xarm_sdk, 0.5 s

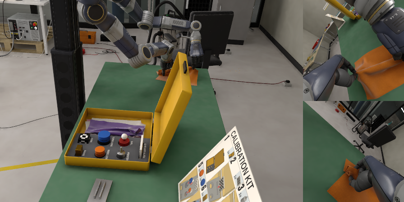R 378 267 13, 7 0 -100, -4 100 -1, 0, tips 17 36 121, 18 56 121, 6 44 68, -9 41 60, -21 41 54. L 552 264 75, 11 0 -99, -4 100 -1, 0, tips 14 -45 122, 17 -54 124, 7 -45 63, -10 -43 56, -22 -42 51. Base. Camera 424 -1389 771, -6 86 -50, 99 10 6
right.set_servo_cartesian([378.2, 266.7, 12.6, -179.6, 3.9, -177.5])
right.set_gripper_position(0)
right.move_thumb(16.5, 36.1, 120.6)
right.move_index(17.6, 55.9, 121.1)
right.move_middle(6.5, 43.9, 67.8)
right.move_ring(-9.5, 40.6, 60.4)
right.move_little(-21.1, 40.6, 54.2)
left.set_servo_cartesian([552.2, 263.7, 75.0, -179.4, 6.3, -177.4])
left.set_gripper_position(0)
left.move_thumb(14.2, -44.6, 121.7)
left.move_index(17.1, -54.0, 124.0)
left.move_middle(6.7, -45.1, 63.0)
left.move_ring(-9.7, -42.7, 56.3)
left.move_little(-21.9, -42.0, 51.3)
base.move(0.0, 0.0, 0.0)

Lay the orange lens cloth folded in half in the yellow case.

right.set_servo_cartesian([378.2, 267.0, 12.8, -179.6, 3.9, -177.5])
right.set_gripper_position(435)
right.move_thumb(14.8, 1.9, 124.3)
right.move_index(15.2, 91.8, 125.3)
right.move_middle(6.5, 44.4, 72.8)
right.move_ring(-9.8, 38.5, 63.4)
right.move_little(-21.1, 39.7, 59.1)
left.set_servo_cartesian([552.1, 264.0, 75.1, -179.4, 6.4, -177.4])
left.set_gripper_position(1)
left.move_thumb(19.4, -70.2, 107.7)
left.move_index(21.9, -26.4, 108.4)
left.move_middle(6.7, -45.1, 62.9)
left.move_ring(-9.8, -42.9, 56.2)
left.move_little(-21.6, -41.9, 51.5)
base.move(0.0, 0.1, 0.0)
